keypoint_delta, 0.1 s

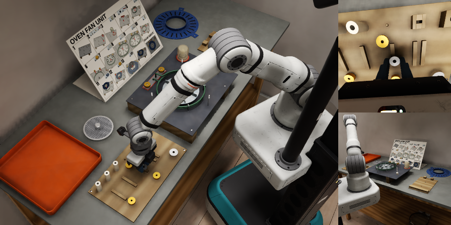R -91 1139 644, 0 100 0, 55 0 84, 25. Base. Camera 1170, 0 79 61, 100 0 0

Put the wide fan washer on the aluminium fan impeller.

R507471517507500510493501490 B500500500
